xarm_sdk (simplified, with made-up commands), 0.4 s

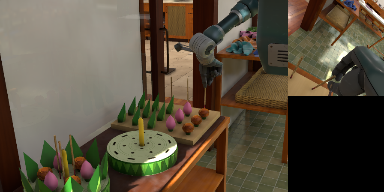R 402 -374 157, 6 -11 -99, -1 -99 11, 9, tips 15 30 125, 16 58 125, 4 51 122, -10 40 66, -21 39 59. Base. Camera -67 937 601, 47 -81 -34, -87 -49 -4
arm.set_servo_cartesian([402.0, -373.8, 157.0, 173.4, -3.4, -0.1])
arm.set_gripper_position(80)
arm.move_thumb(14.6, 30.4, 124.5)
arm.move_index(16.0, 58.2, 125.2)
arm.move_middle(4.2, 50.7, 122.3)
arm.move_ring(-9.8, 40.2, 66.2)
arm.move_little(-21.0, 39.5, 59.4)
base.move(0.0, 0.0, 0.0)

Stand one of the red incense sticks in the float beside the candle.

arm.set_servo_cartesian([409.9, -369.4, 157.3, 173.5, -3.8, -0.6])
arm.set_gripper_position(83)
arm.move_thumb(14.4, 30.7, 124.5)
arm.move_index(15.9, 57.9, 125.1)
arm.move_middle(4.2, 51.8, 123.5)
arm.move_ring(-9.9, 40.3, 66.0)
arm.move_little(-21.3, 39.1, 59.5)
